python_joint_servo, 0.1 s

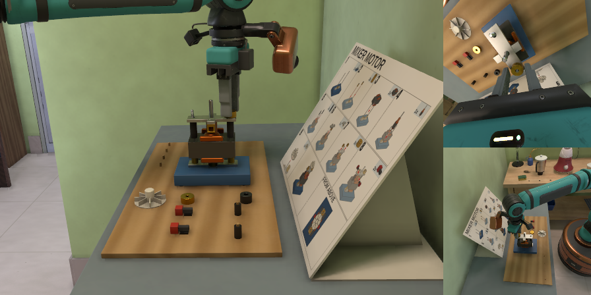R joints -24 16 75 0 90 48, 752 307 155, 0 0 -100, 41 91 0, 31. Camera 691 -532 379, 5 94 -34, 100 -6 -3
arm.servo_j([-0.419, 0.273, 1.302, -0.002, 1.563, 0.846])
arm.gripper.move(0.031)

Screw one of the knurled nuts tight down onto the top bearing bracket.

arm.servo_j([-0.420, 0.274, 1.300, -0.003, 1.565, 0.253])
